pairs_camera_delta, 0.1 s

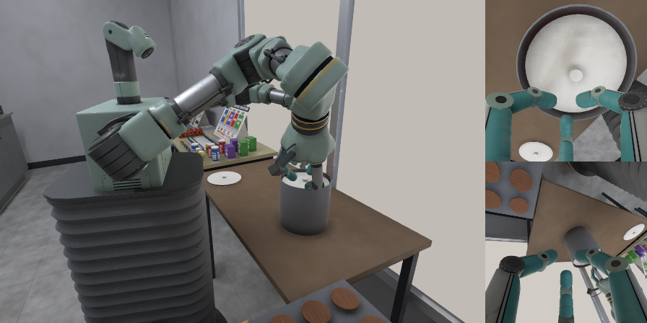R 130 32 554, 12 64 76, -29 -71 64, 28, tips 0 -22 146, 19 11 147, -19 11 147. L 219 17 986, 3 94 34, -5 34 -94, 28, tips 0 23 132, 19 -11 132, -19 -11 132. Base. Camera 589, -3 -94 -34

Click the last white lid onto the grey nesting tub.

R: position x=+0 y=+0 z=+1 rotation rx=-0.1 ry=+0.0 rz=+0.0 grip=+1 index index_x=+0 index_y=+0 index_z=+0 middle middle_x=+0 middle_y=+0 middle_z=+0 | L: position x=-23 y=-9 z=+50 rotation rx=+0.0 ry=-0.1 rz=+0.2 thumb thumb_x=+0 thumb_y=-1 thumb_z=+0 index index_x=+0 index_y=+0 index_z=+0 middle middle_x=+0 middle_y=+0 middle_z=+0 | base forward=+0 left=+0 turn_left=+0.0
